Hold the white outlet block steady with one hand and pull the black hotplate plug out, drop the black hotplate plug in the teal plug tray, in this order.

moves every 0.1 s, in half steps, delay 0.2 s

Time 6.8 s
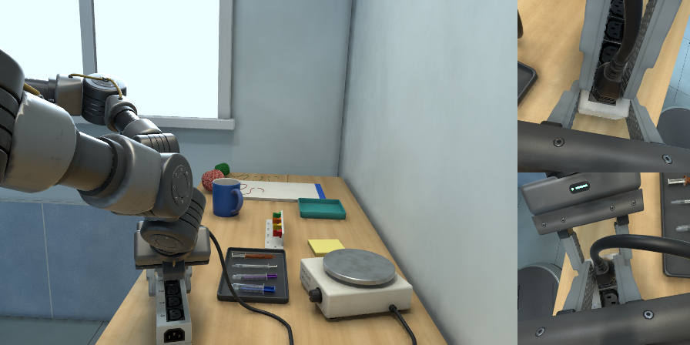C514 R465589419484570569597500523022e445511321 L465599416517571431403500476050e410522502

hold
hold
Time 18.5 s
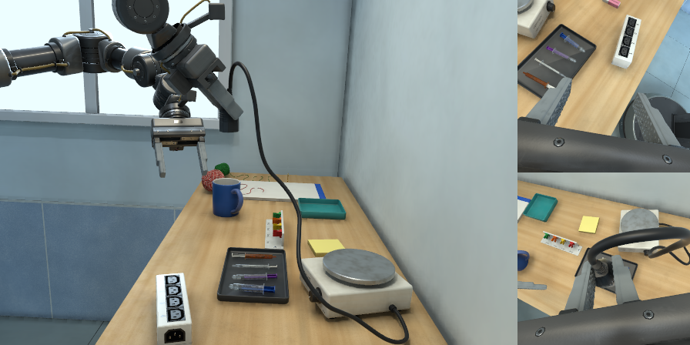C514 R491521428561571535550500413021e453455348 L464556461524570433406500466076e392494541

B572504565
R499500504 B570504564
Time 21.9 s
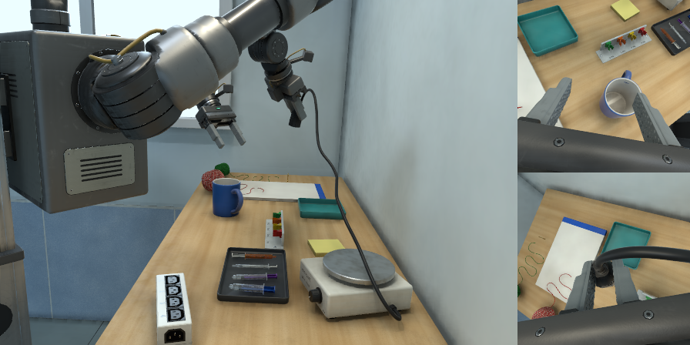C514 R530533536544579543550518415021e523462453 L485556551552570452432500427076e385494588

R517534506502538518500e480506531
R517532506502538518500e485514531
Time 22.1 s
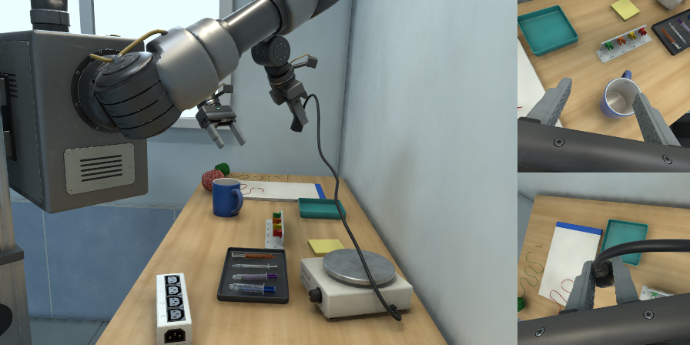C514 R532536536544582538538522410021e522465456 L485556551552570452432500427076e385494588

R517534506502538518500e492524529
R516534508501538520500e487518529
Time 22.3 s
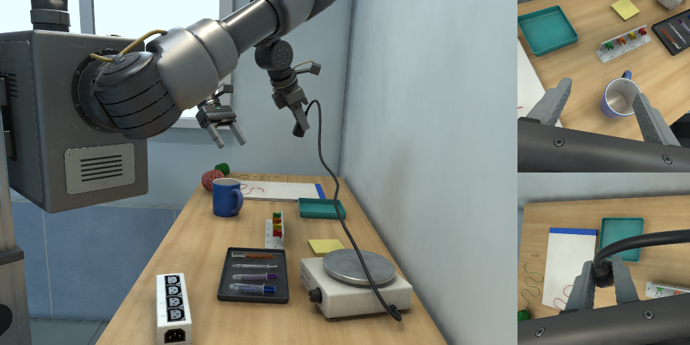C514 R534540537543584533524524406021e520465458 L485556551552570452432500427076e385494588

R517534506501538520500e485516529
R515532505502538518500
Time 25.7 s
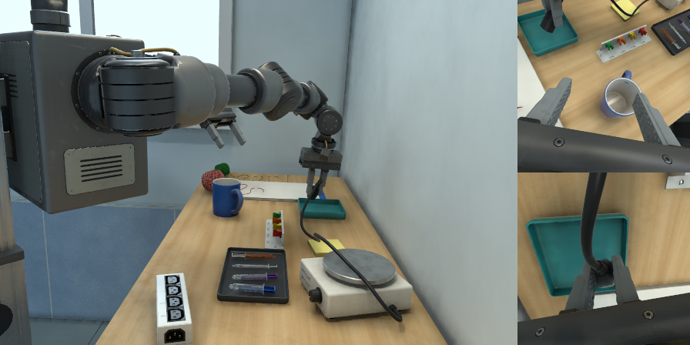C514 R544589543490599509402491484021e509514486 L485556551552570452432500427076e385494588

R501530503
R501520503
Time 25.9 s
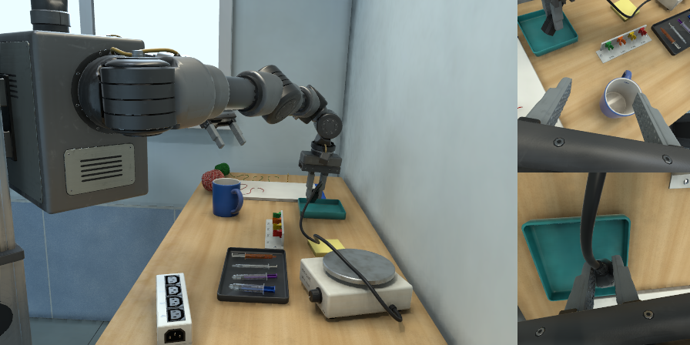C514 R544592543490599509402491484021e509516486 L485556551552570452432500427076e385494588

hold
R500502500500500500536
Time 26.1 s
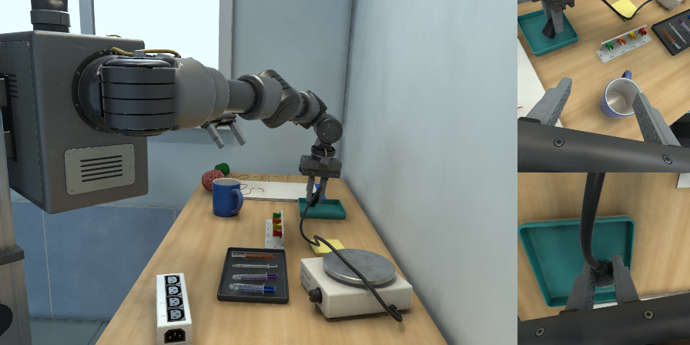C514 R544595543490599509402491484021e508518486 L485556551552570452432500427076e385494588

hold
hold
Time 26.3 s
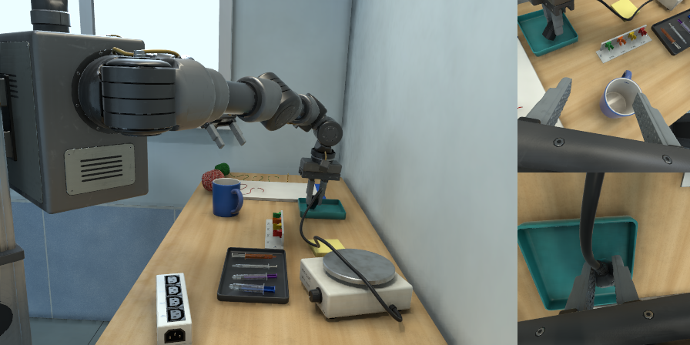C514 R544596544490599509402491484021e508519486 L485556551552570452432500427076e385494588

hold
hold
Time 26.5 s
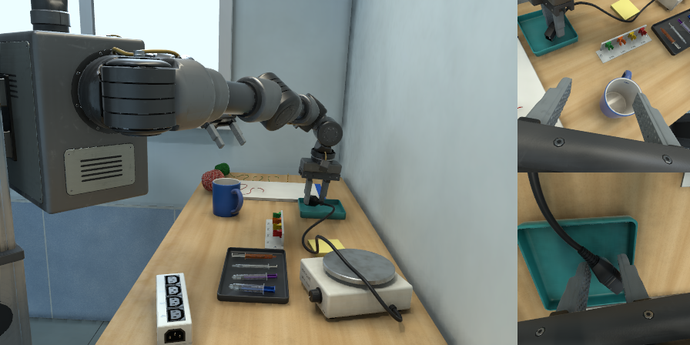C514 R544596544490599509402491484041e508519486 L485556551552570452432500427076e385494588

hold
hold
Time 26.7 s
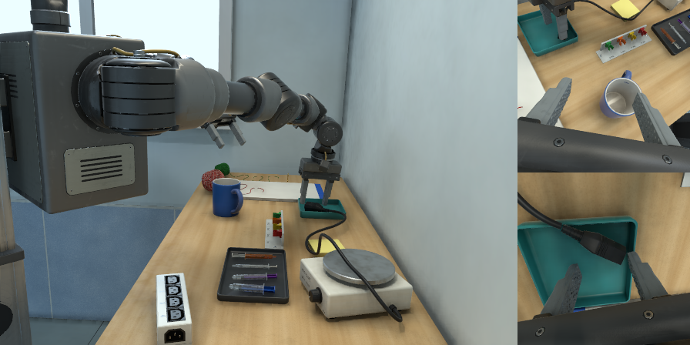C514 R544596544490599509402491484057e508519486 L485556551552570452432500427076e385494588

hold
R501488498e505486498
R503474497e514468492
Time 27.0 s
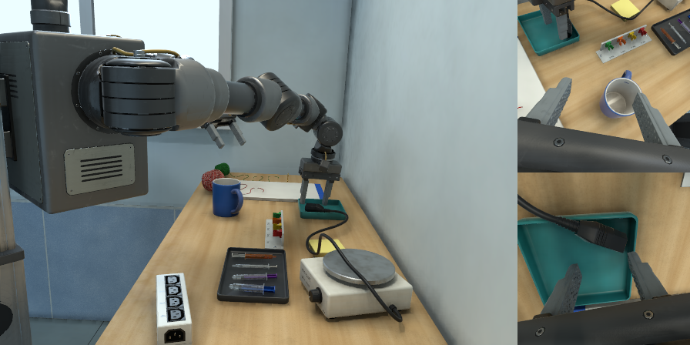C514 R544596544490599509402491484057e508519486 L485556551552570452432500427076e385494588

R502444494e522440487
R498422489e526424482
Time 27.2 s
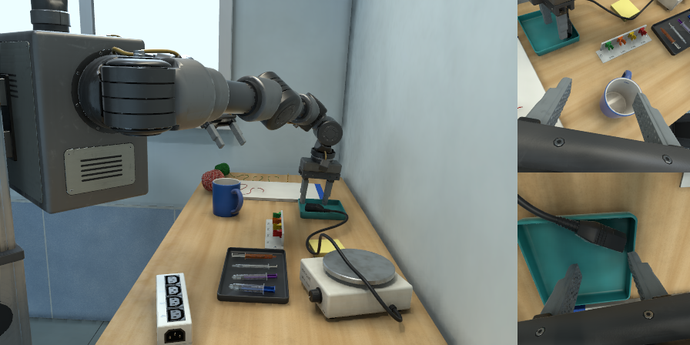C514 R544595544490599509402491484057e508518486 L485556551552570452432500427076e385494588

R486406480500502500500e539408469
R470402472e548400451
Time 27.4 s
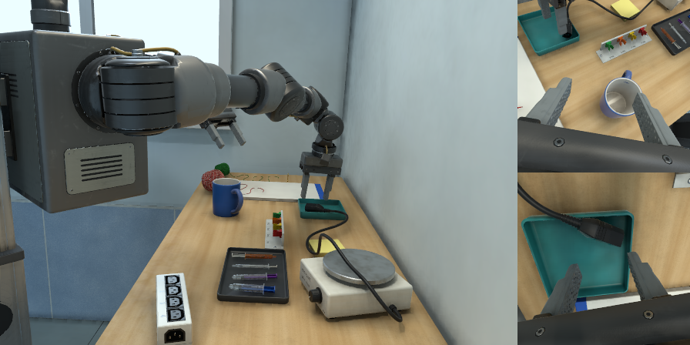C514 R545590543490599509402491484057e510514485 L485556551552570452432500427076e385494588

R457406467
R455416466
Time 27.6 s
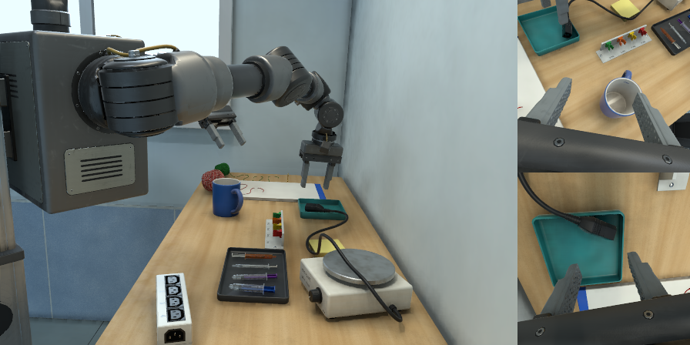C514 R543581541490599509401492485057e513505482 L485556551552570452432500427076e385494588

R463438474
R475460482
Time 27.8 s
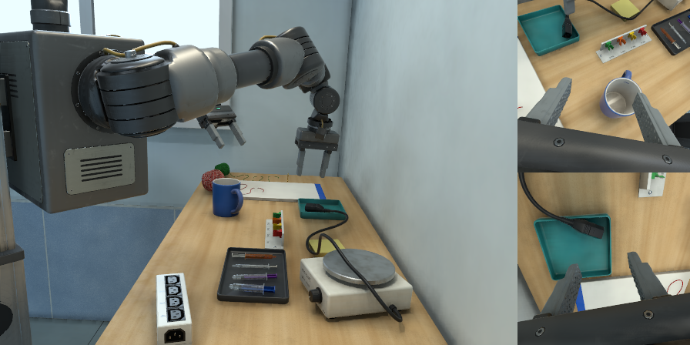C514 R540574539490599509401492485057e519496476 L485556551552570452432500427076e385494588

hold
hold
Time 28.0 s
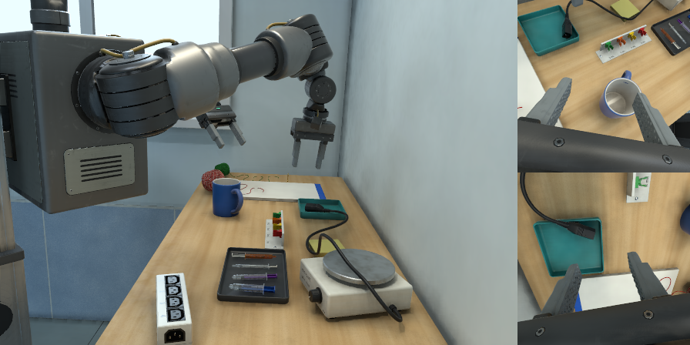C514 R536567536491599509401492485057e522490471 L485556551552570452432500427076e385494588

R498500499500498500500
hold
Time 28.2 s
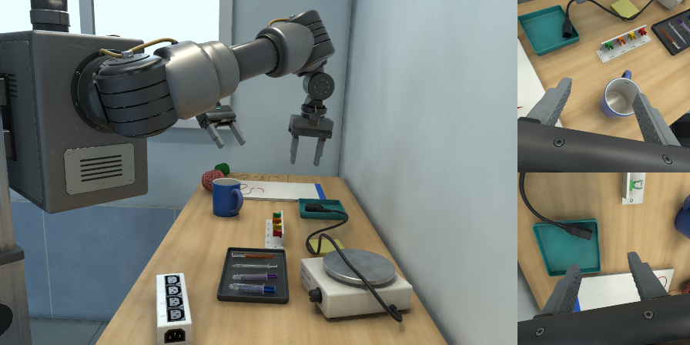C514 R535565535490599509401492485057e523488470 L484556551552570452432500427076e385494588

hold
hold
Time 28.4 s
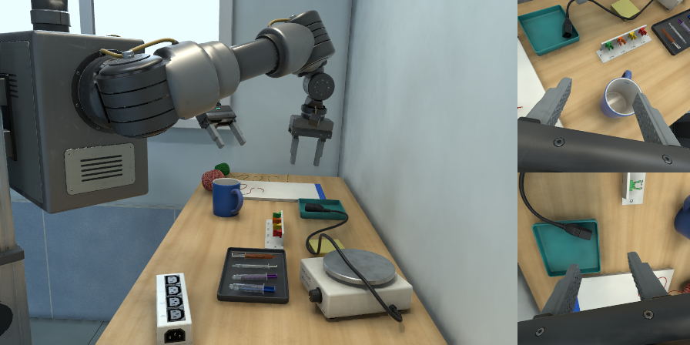C514 R535565535490599509402492485057e523488470 L485556551552570452432500427076e385494588

hold
hold
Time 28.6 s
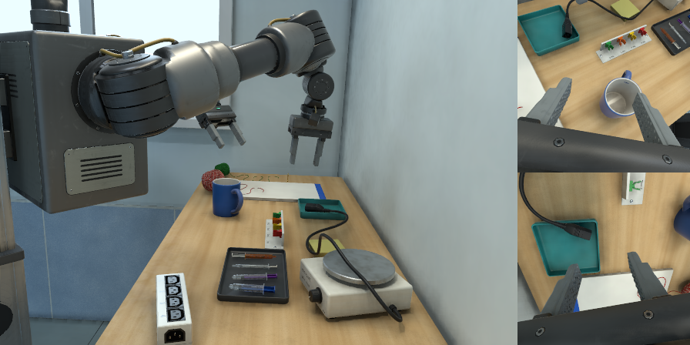C514 R535565535490599509402492484057e523488470 L485556551552570452432500427076e385494588

hold
hold
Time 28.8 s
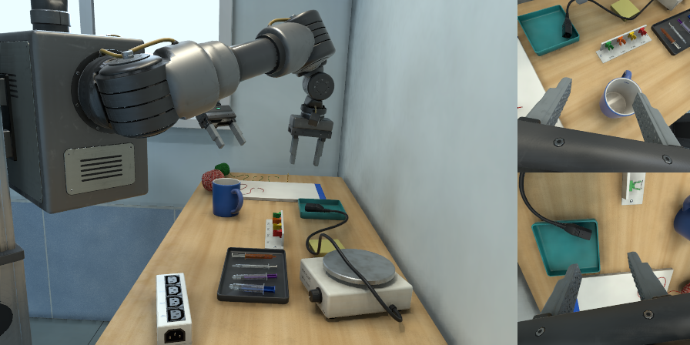C514 R535565535490599509402492484057e523488470 L485556551552570452432500427076e385494588

R500500500
hold
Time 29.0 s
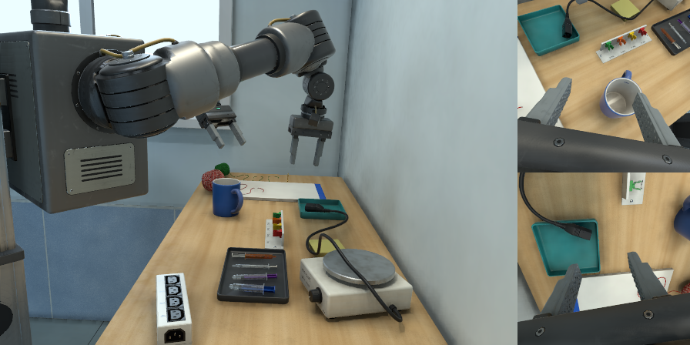C514 R535565535490599509402492484057e523488470 L485556551552570452432500427076e385494588

hold
hold
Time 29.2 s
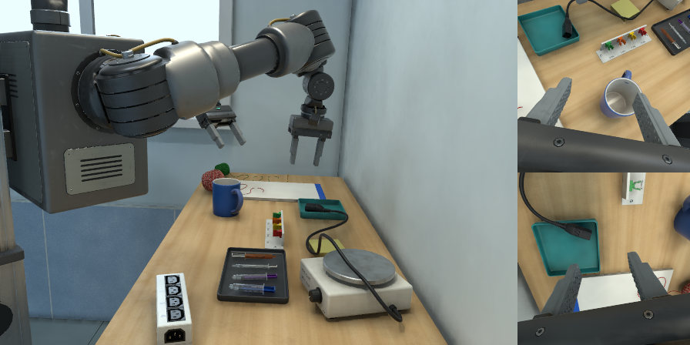C514 R535565535490599509402492484057e523488470 L485556551552570452432500427076e385494588

done
